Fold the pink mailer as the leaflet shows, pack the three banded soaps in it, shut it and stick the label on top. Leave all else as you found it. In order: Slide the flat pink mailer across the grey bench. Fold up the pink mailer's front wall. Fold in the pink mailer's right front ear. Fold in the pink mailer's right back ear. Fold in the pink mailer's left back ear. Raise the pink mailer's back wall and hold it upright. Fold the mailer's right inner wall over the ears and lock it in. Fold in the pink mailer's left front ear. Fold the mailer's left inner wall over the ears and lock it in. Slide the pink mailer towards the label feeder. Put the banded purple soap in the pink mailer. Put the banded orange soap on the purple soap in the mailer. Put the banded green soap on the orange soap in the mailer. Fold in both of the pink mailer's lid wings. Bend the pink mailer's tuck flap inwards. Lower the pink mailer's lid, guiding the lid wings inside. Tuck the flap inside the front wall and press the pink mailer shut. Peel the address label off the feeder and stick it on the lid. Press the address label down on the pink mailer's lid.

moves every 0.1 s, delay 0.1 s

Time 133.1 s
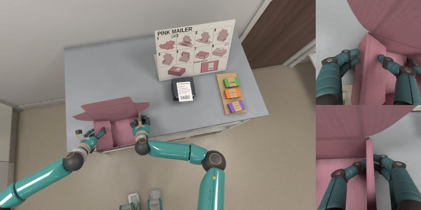C572 R473740307486571569598499521003t500492642i512512645m488512645e554687250 L421733289508576565592470524040t500529644i512472646m488472646e356679210

L501519504496499523500t500498500i500502500m500505499
L499515503498500518500t500496500i500503500m500505499
L499510502499500512500t500495500i500504500m500505499
L499506502499500506500t500493499i500504499
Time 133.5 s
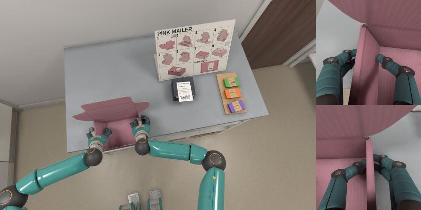C572 R473740307486571569598499521003t500492642i512512645m488512645e554687250 L422739290483578561597501525036t500528644i512474646m488474646e369679220

L500503502t500493499i500505499m500505499
Lt500493499i500506499m500506499
Lt500494499i500507499m500507499
Lt500493498i500509498m500509498
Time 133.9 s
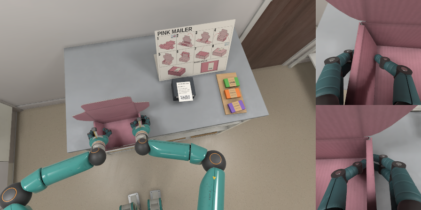C572 R473740307486571569598499521003t500492642i512512645m488512645e554687250 L421741290477576560596509525028t500522644i512477645m488477645e371680221

Lt500492498i500509498m500509498
Lt500491498i500510498m500509498
L500501502501500499500t500490497m500510498
L499501503502501499500t500489496i500511497m500511497
